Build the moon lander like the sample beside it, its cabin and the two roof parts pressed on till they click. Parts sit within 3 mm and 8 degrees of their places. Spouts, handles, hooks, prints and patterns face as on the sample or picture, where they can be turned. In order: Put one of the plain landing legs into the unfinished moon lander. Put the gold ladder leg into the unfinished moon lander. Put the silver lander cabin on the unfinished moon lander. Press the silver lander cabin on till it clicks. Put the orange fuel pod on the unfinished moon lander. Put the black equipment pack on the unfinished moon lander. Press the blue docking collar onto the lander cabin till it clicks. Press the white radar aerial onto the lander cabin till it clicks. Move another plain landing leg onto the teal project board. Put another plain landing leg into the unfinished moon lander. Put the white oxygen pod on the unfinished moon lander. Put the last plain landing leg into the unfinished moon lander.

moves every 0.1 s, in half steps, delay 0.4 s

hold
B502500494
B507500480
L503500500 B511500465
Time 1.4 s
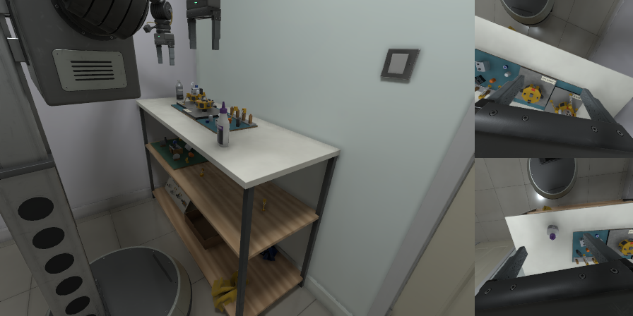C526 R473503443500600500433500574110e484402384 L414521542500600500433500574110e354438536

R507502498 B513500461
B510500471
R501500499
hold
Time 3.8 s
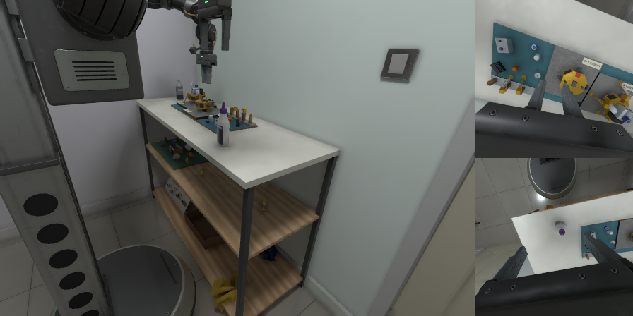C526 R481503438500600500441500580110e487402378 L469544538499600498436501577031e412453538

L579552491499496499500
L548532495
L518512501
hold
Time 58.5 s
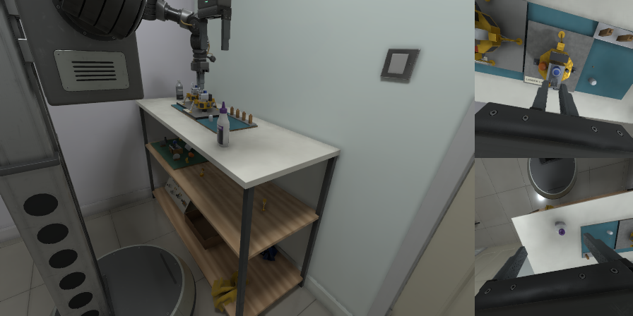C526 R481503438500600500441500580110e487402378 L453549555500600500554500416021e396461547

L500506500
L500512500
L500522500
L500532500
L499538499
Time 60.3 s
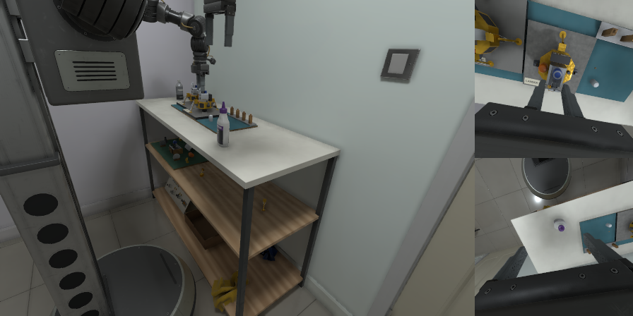C526 R487497439495600505453493588110e497406370 L453551555500600500554501416031e396462547

R578500512513534542462 L494436471494502486500
R578510509510532542500 L490436461492502482500
R580518508510530542500 L484444455491502481500
R578528507509528543500 L475458453486502482500e428492507
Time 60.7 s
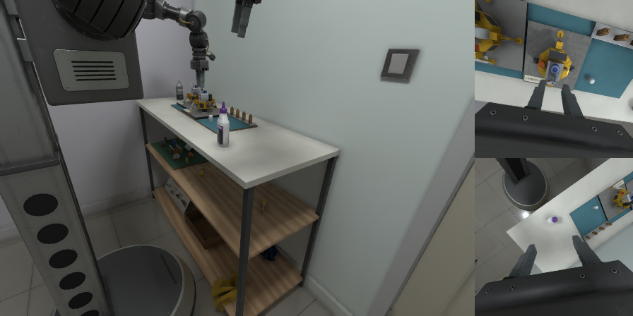C526 R503491440477595520484476596062e511415358 L453544553503600500554498416031e391457547

R578536504509526543500 L465472449485502484500
R578544498507526542500 L455488448482502487500
R576548494506526541500 L447502449481502491500
R576556488503526541500 L441518452483500495500
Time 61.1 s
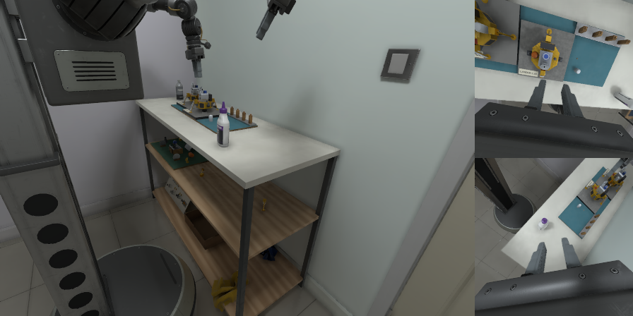C526 R519493442455583535514468594031e525431353 L451532545515599494552487416031e378454549

R576560483503524538500 L439530455483500498500
R574564476500524535500 L439538460485500502500
R572568469499526531500 L440542464486498503500
R571570462497528530500 L441548467487498505500
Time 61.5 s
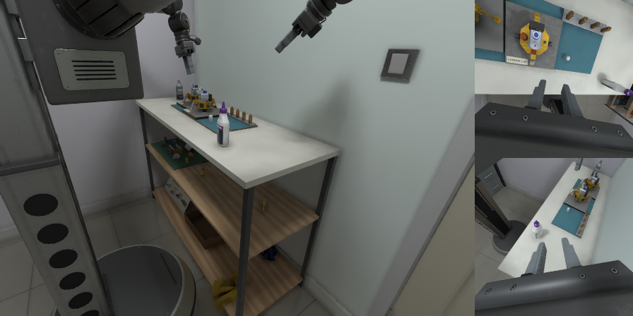C526 R535502442440565548540473587031e535450350 L441530535523596483549473417031e362459550

R570570456494528527500 L441552467487498505500
R566568452493528523500 L443556470489498506500e457528496
R561568448492528520500 L444558473490498507500
R557566444492530517500 L447560475492498506500
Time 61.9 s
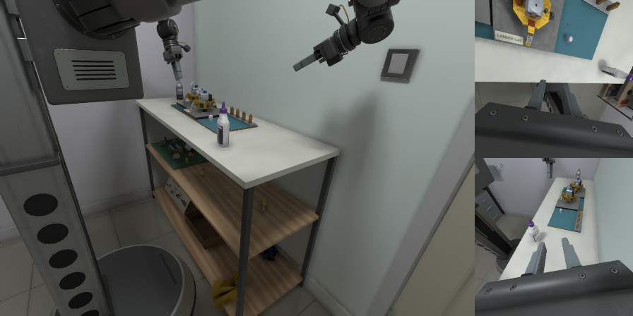C526 R550516436436549558560485579031e540467347 L429538527523594474551465421031e351467550

R555562440494532516500 L447562475492498506500
R551560438493532513500 L449566475492498506500
R550558437492532512500 L452568475495498506500
R547556437493532510500 L457570476496498504500
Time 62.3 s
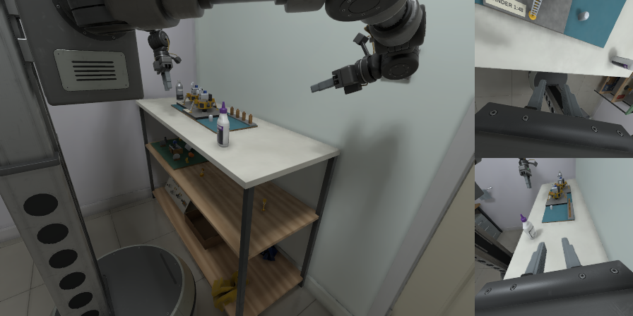C526 R564530426441542569576500565031e541480343 L417549521519592467553462424031e343474549

R545554433493532510500 L459574476497496503500
R541550432496532510500 L466576475500496500500
R539548430498534509500 L472578474501494496500
R537546430499534507500 L480576474504494493500
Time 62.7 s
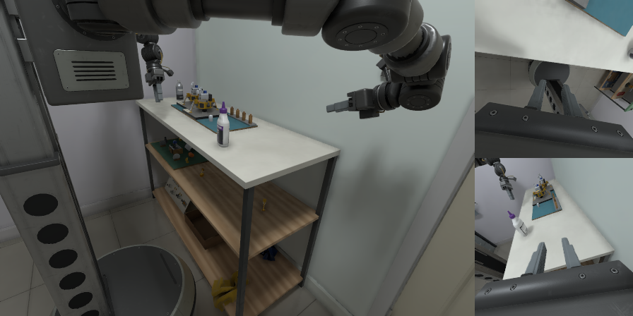C526 R574542413454541579588511546031e539489334 L407563516516591463556461427031e338481548

R535544432500534506500 L489574474505494488500
R534544431502534507500 L503568473508494486500e493536496
R532540432503534506500 L512562475508492483500
R527534441504530504500 L517548478509494481500
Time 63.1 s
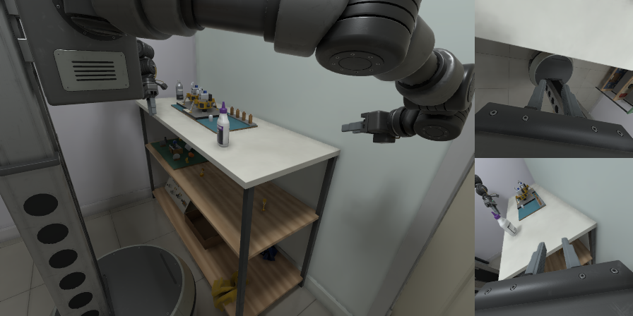C526 R583552399470540586595518524031e536497324 L401579510518591463558460429031e335487547

R522526452504524504500 L518534484508496483500
R513516468503516503500 L514520488505496488500
R506508484501508501500 L508510494503498494500
R501504496
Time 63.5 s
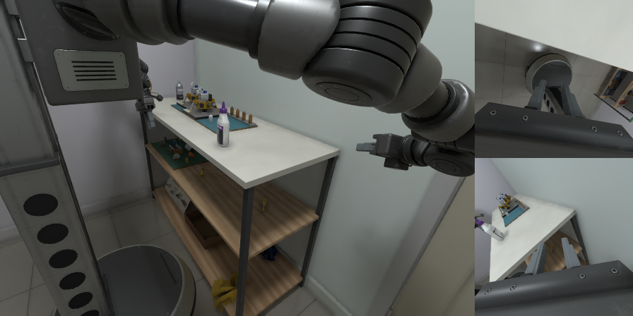C526 R590561385490538592597522502031e530504313 L401593505529591469557458430031e335494547

hold
R500500500
L500500500
hold
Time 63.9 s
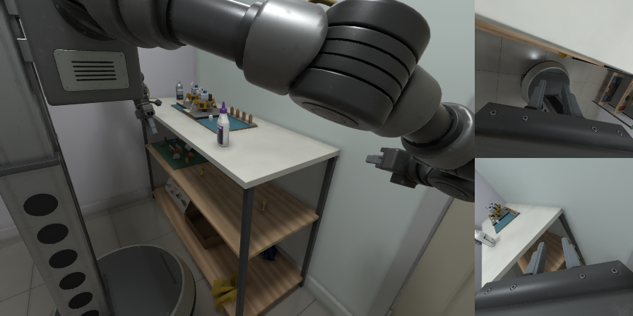C526 R592564380498536593597524493031e528507311 L404597503535589472555456429031e335497547

B501500505
B502500519
R500500503 L499500501 B503500538
R499500507 B504500552
R499498507 B505500557
L497500500 B504500552
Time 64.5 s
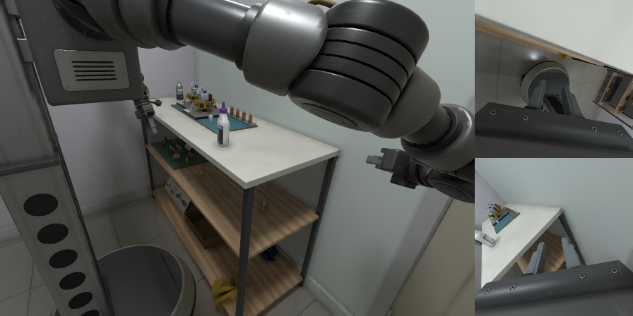C526 R592564381497536593597524494031e530507313 L403597503536589473556456430031e333497546

B503500538
L501498499501500499500 B501500519
R501500493 L503498497
R501500493 L504500498
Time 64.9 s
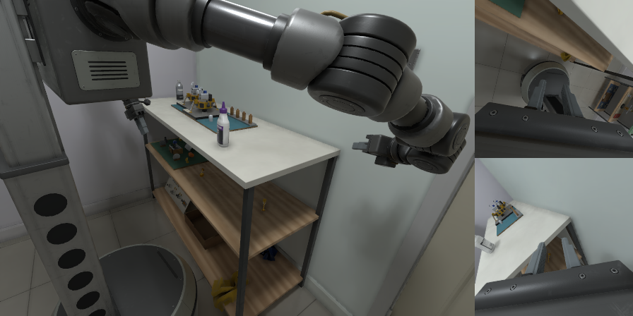C526 R594564413483536592597524508031e542507337 L389597505539589478565456438031e312496536

hold
hold
L499500501
hold
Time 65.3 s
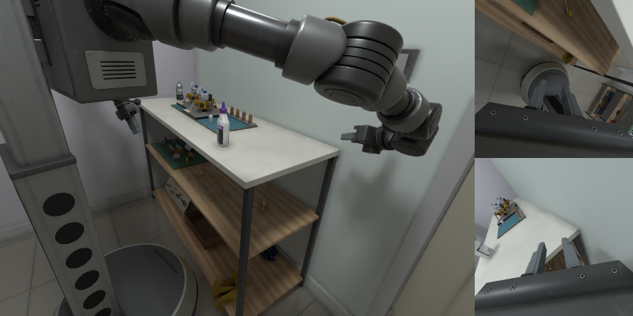C526 R593564422479537591596524513031e544507341 L384597504541589481568456442031e307497533

hold
hold
hold
hold
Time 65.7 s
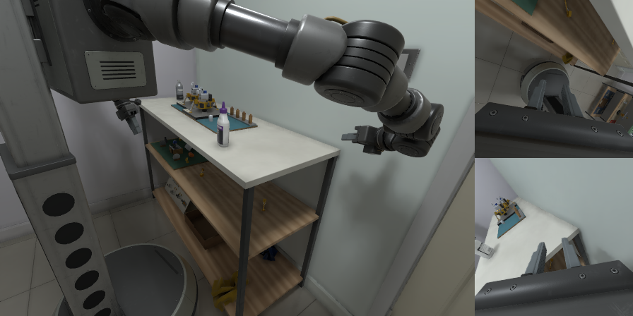C526 R593564422479536591596524513031e544507341 L384597504541589481568456442031e307497533

R500502500 L500504500
R500508500e500510500 L500510500e500510500
R500518500e500518500 L500516500e499518499
R500526500e500526497 L500524500e499526499
R500530500e500532500 L500530500e500532500
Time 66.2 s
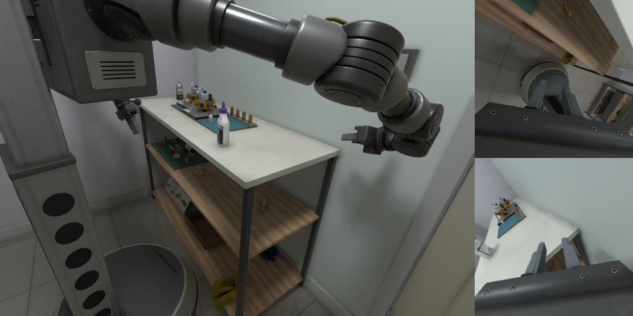C526 R593564422479536591596524513031e544507341 L384597504541589481568456442031e307497533

R500538500e500540500 L499540499e500540500
R500544500e500544500 L500544500e500544500
R500552500e499550501 L500552500e501550501
R500558500e499554504 L500558500e504552501
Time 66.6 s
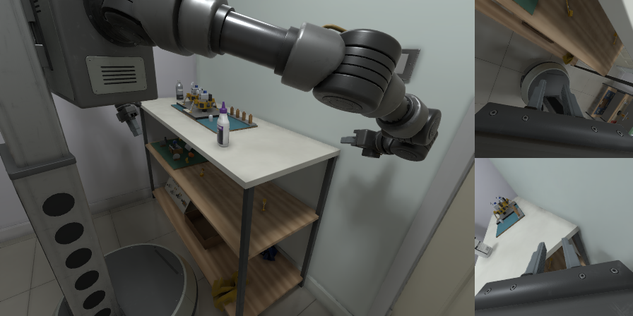C526 R593568422479536591596524513031e544512341 L384601504541589481568456442031e307502533

R500556500e499552504 L500554500e504550501
R500546500e500546500 L500546500e500546500
R500544500e500544500 L500544500e500546500
R499544499e500546500 L497546500e500546500
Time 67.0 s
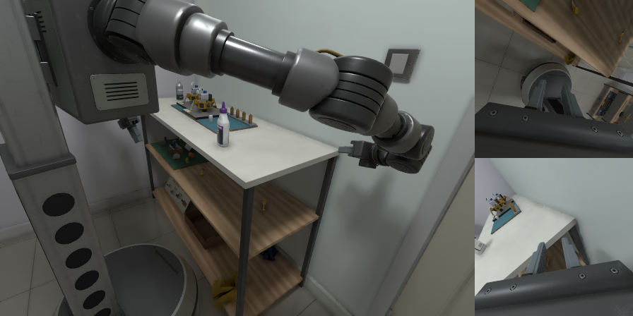C526 R593578422479536591596524513031e544522342 L384611504541589481568456442031e308512533

R500542500e500542500 L499542501e500542500
R500542500e500542500 L500542500e500542500
R500540500e500542500 L500542500e500542500
R500540500e500542497 L500542500e500542500
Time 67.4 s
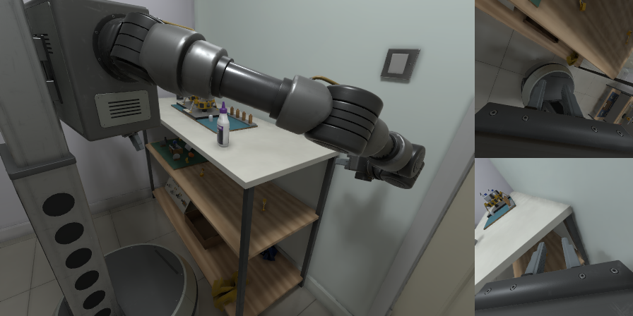C526 R593589422479536591596524513031e544532342 L384621504541589481568456442031e308521533

R500544500e500544497 L500544500e499546499
R500546500e500546500 L500546500e499548499
R500546500e500546500 L500546500e500546500
R500546500e500546500 L500546500e500546500
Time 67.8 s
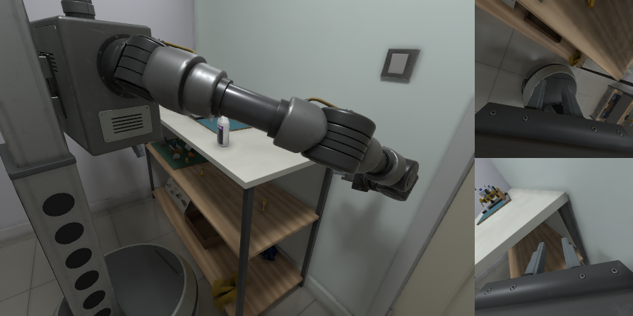C526 R593597422479536591596524513031e544540342 L384630504541589481568456442031e308530534

R500548500e500548500 L500548500e500548500
R499546499e500548500 L500546500e499546499
R499542499e500544500 L500542500e500542500
R500538500e500540500 L499540499e500540500
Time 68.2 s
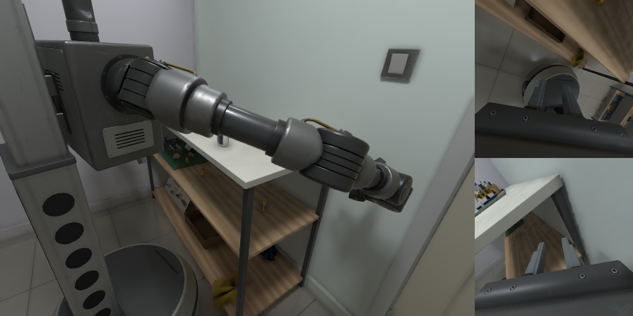C526 R593606422479536591596524513031e544550342 L384639504541589481568456442031e308540534

R500540500e500540500 L500540500e500540500
R500540500e500540500 L500540500e500540500
R500540500e500540500 L500540500e500540500
R500538500e500540500 L500540500e500540500
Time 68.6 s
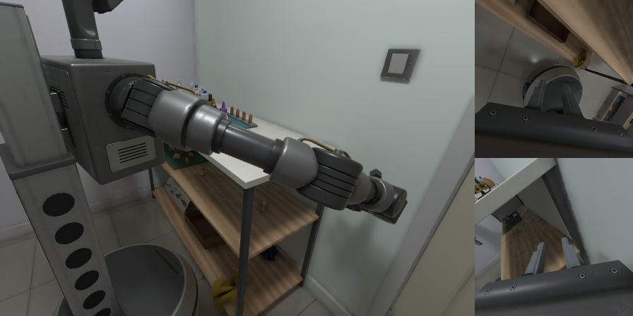C526 R593616422479536591596524513031e544559342 L384648504541589481568456442031e308549533

R500542500e500542500 L500542500e500542500
R500544500e500542500 L500542500e500542500
R500540500e501540499 L500540500e499540499
R500542500e500542500 L500542500e500542500
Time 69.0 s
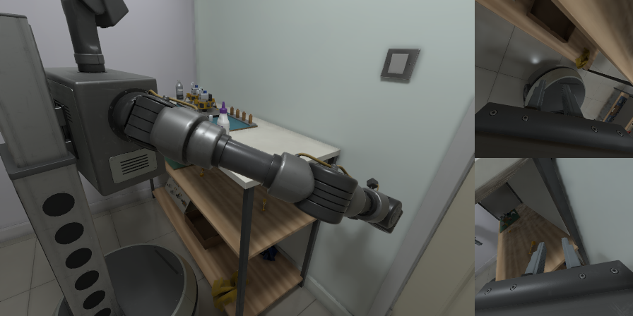C526 R593624422479536591596524513031e544567342 L384657504541589481568456442031e308557533

R500542500e500542500 L500542500e500542500
R499540501e500540500 L500540500e499540499
R500538500e500540500 L500540500e500540500
R500538500e501540499 L497538500e500538500
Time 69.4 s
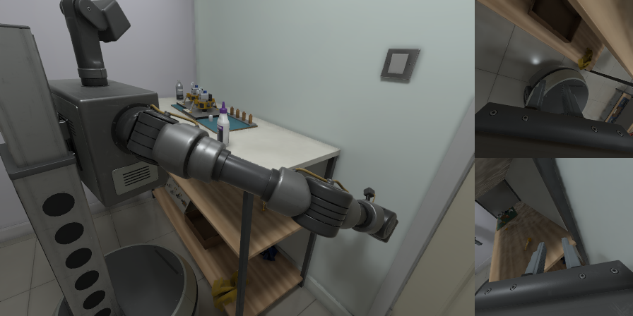C526 R593632422479536591596524513031e544576342 L384665504541589481568456442031e308565533

R500544500e500544500 L500542500e500542500
R500544500e500544500 L500544500e500546500
R500540500e500542497 L500542500e499544499
R500532500e500538494 L500534500e494540497
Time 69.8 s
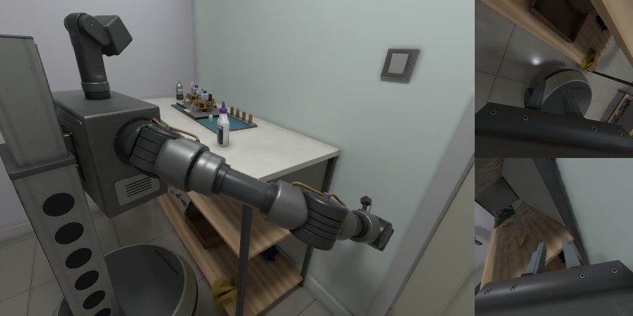C526 R593641422479536591596524513031e544584342 L384674504541589481568456442031e308574533

R500526500e500530494 L500526500e494532497
R500518500e500520497 L500518500e499520499
R500510500 L500510500e500510500
hold
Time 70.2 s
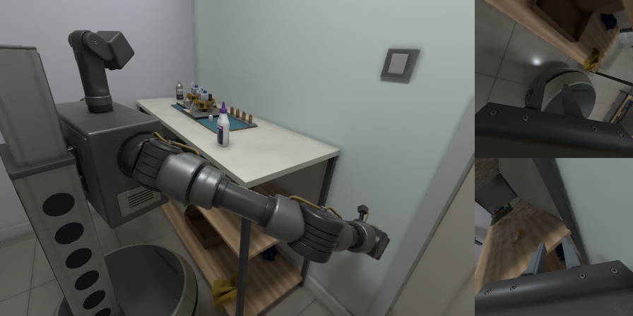C526 R593649422479536591596524513031e544593342 L384682504541589481568456442031e308582533

hold
hold
R496502502
R490504505501502501500
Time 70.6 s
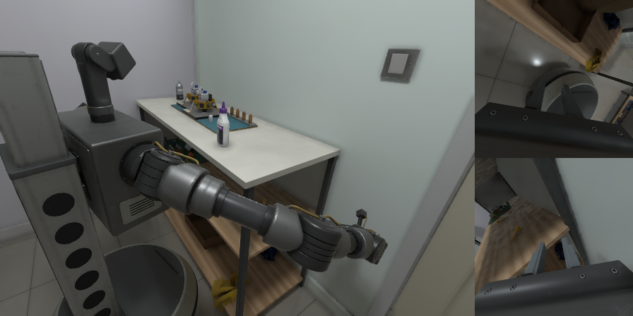C526 R593652422479536591596524513031e544595341 L384685504541589481568456442031e307585533

R479506514504506504500
R466508523507510507500
R452508535507512507500
R442506542507512504500
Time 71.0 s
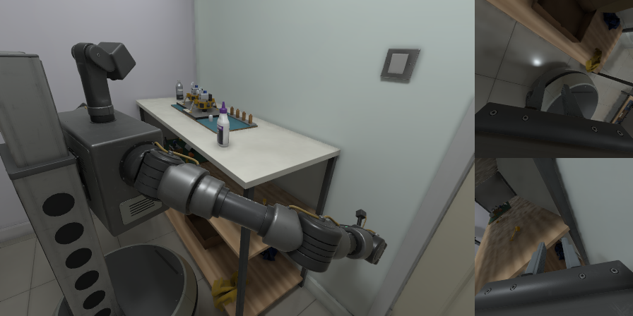C526 R592653423479536591596524512031e544596340 L384685504541589481568456442031e307585533

R437504551506512500500
R434504554500514497500
R433506555495512493500
R434504554493510490500 L500500500
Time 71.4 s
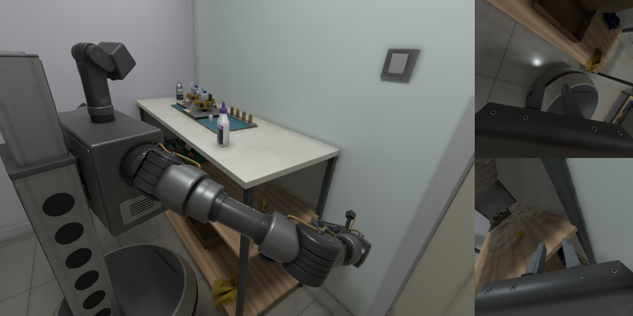C526 R583654429485531594596528506031e541599333 L384685504541589481568456442031e307585533

R436502555491510489500
R437502554488510489500
R436502555485508489500
R439500555485508489500
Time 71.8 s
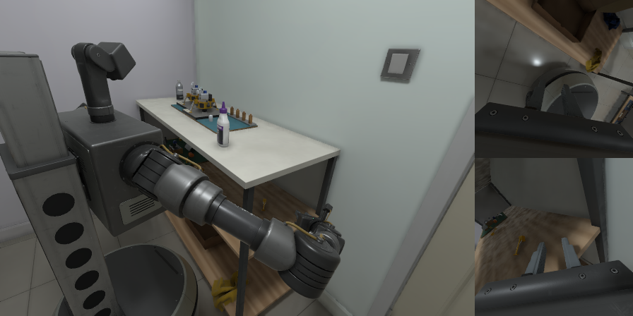C526 R570655440494533594597524498031e539599330 L384685504541589481568456442031e307585533

R439500555484508488500
R439500552483508489500
R440500551481506488500
R443500551483506489500
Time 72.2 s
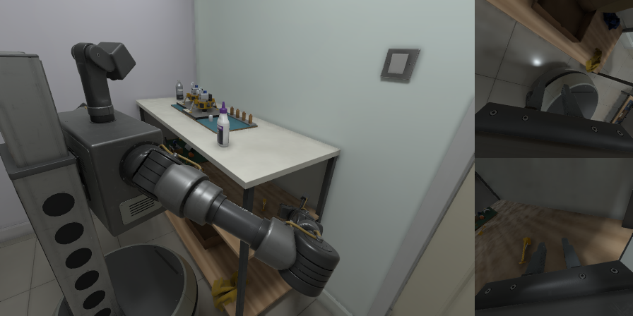C526 R557655452503542591598516489031e540601333 L384685504541589481568456442031e307585533

R451500545484506491500
R458498537486504492500
R474498522491504495500
R486500512494502497500
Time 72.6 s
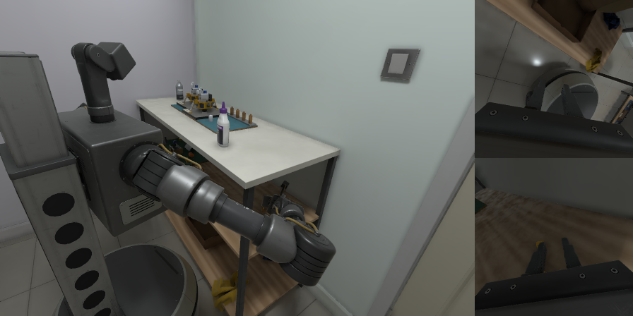C526 R545655462511552585598506483031e542604342 L384685504541589481568456442031e307585533

R494502503
hold
hold
R501506499
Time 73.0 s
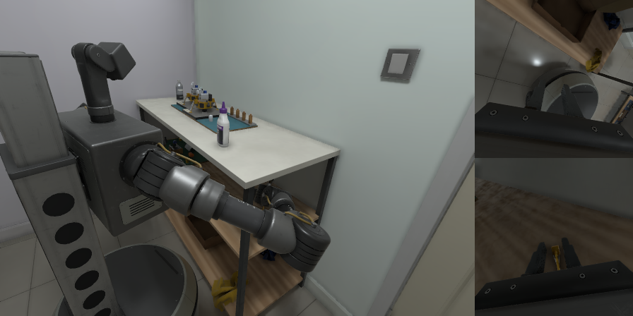C526 R539655468516557580598500480031e543606350 L384685504541589481568456442031e307585533

R501514499500498500500
R500530500
R500540500501498501500
R500538500
R500522500
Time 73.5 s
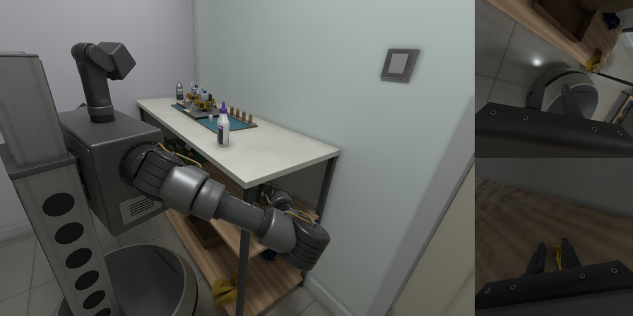C526 R538656468516558580598500481031e543607350 L384685504541589481568456442031e307585533

hold
R500502500
hold
R500500500500500500478
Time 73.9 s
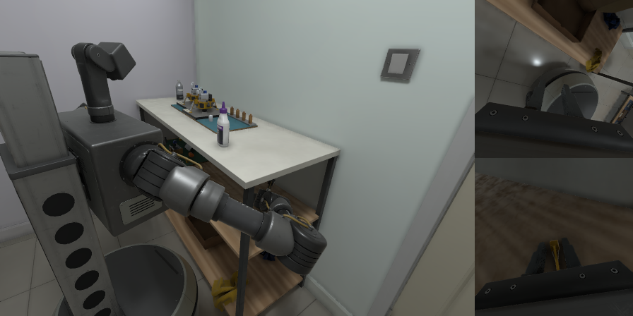C526 R538663468514558580598501482031e542610350 L384685504541589481568456442031e307585533

hold
hold
hold
hold
hold
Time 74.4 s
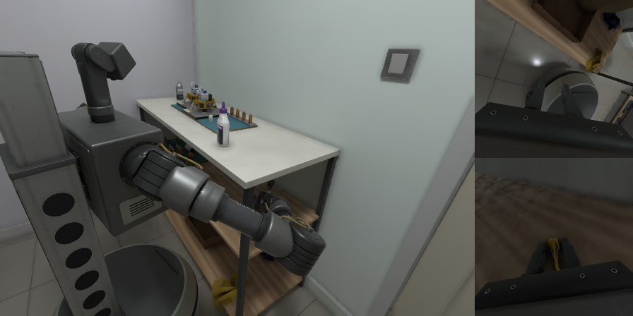C526 R538664468514558580598501482023e541610350 L384685504541589481568456442031e307585533

R500500500500500500494
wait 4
R500494500
R503488497
R511470491506496500500
R521456484510494501500
R533446476514490502500
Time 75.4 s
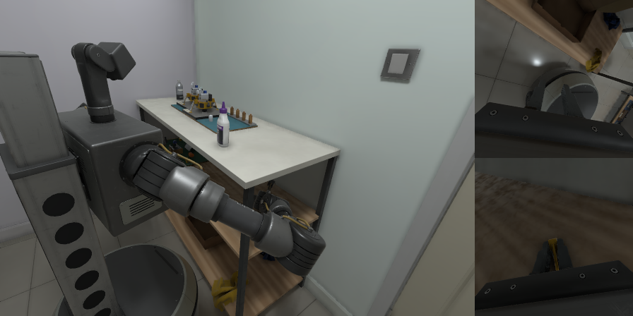C526 R538663468514558580598501482014e542610350 L384685504541589481568456442031e307585533

R541442470520488502500e501458449
R549444464523486502500
R551448460526486502500
R552454458525486499500
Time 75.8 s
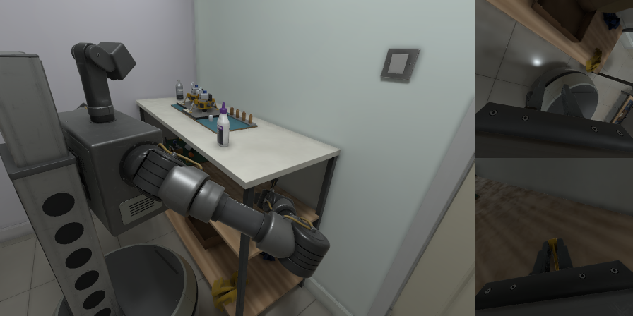C526 R542656465511553584599503486014e542606344 L384685504541589481568456442031e307585533

R552458455525486499500
R553464451524486498500
R553468445524488495500
R555472440522488493500
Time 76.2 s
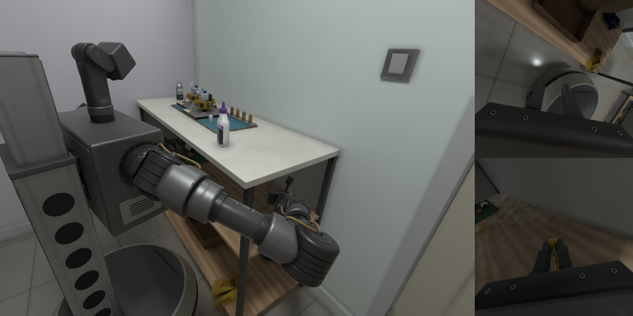C526 R552645457502538592600505496014e541598333 L384685504541589481568456442031e307585533

R555480434521490492500
R553488427517490491500
R550496421512492487500
R546502414504494484500
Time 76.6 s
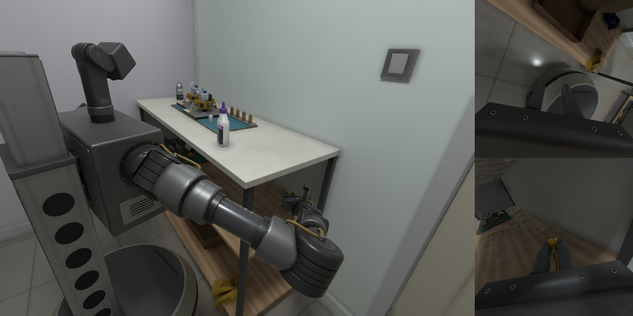C526 R564638446494523597600501506014e539595327 L384685504541589481568456442031e307585533

R539508413495496485500
R532504418485494486500
R528496425480494490500
R523480445480492495500
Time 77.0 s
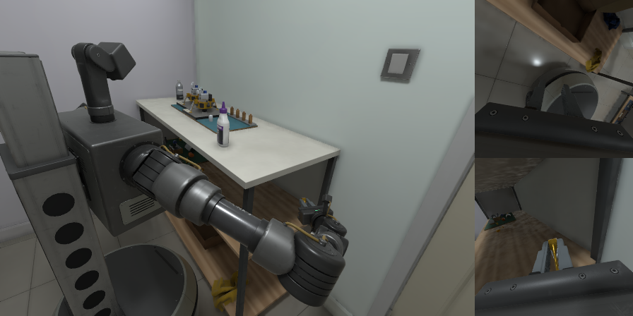C526 R574637430490515598599492511014e537593322 L384685504541589481568456442031e307585533

R520468464483492501500
R512470481
R507482490496498502500
hold
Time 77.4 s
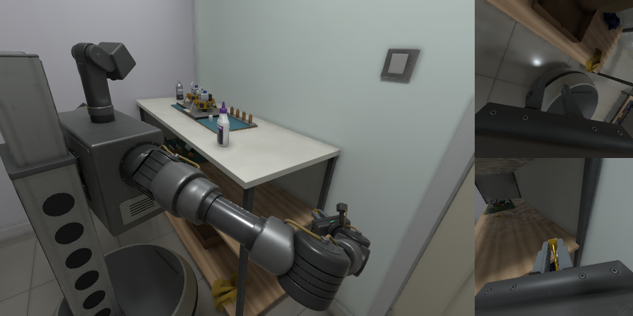C526 R580636415487527595598486517014e535585316 L384685504541589481568456442031e307585533

hold
hold
hold
R500498500
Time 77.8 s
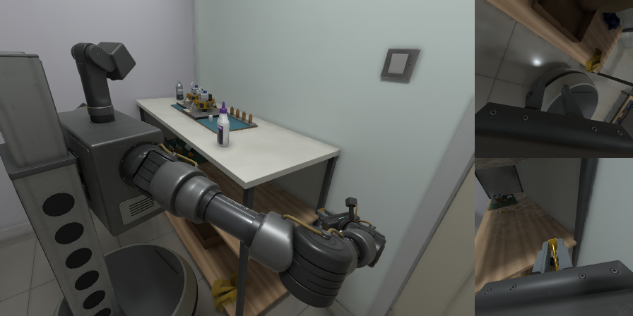C526 R582631412485531594597488520014e535583316 L384685504541589481568456442031e307585533

R500494500e501492501 L500494500e500494500
R500486500e501484501 L500486500e500486500
R500476500e501474501 L500476500e501476501
R500466500e500468500 L500468500e500468500
R500456500e500460500 L500458500e500458500
R499450499e500452500 L500450500e499452499
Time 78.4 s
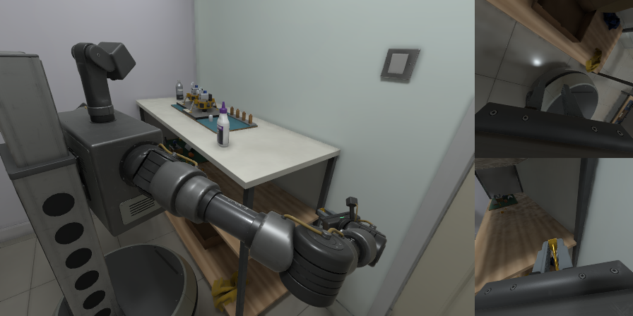C526 R582631412485531594597488520014e535581316 L384685504541589481568456442031e307584533

R500442500e500448500 L500442500e496448499
R500444500e500448500 L500444500e496448499
R500450500e500452500 L500450500e500450500
R500452500e500452500 L500452500e500452500
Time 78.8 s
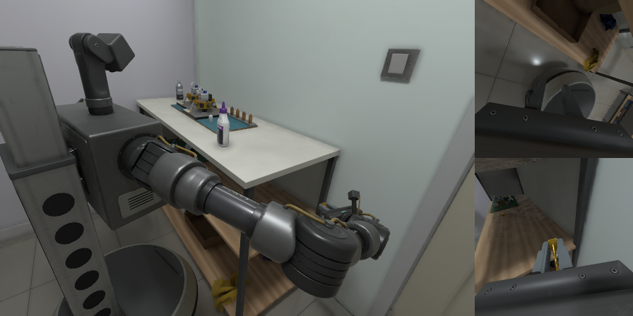C526 R582623412485531594597488520014e535573316 L384677504541589481568456442031e307576533

R500454500e501454501 L500452500e500452500
R500452500e501452501 L500452500e500452500
R500450500e500450500 L500450500e500450500
R500448500e500450500 L500450500e500450500
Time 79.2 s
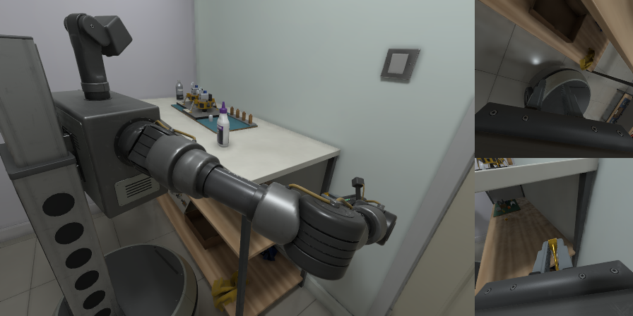C526 R582612412485531594597488520014e535563316 L384666504541589481568456442031e307566533

R500450500e500452500 L500452500e500452500
R500452500e501452501 L500452500e500452500
R500454500e501452501 L500452500e501452501
R500456500e501456501 L500456500e501454501
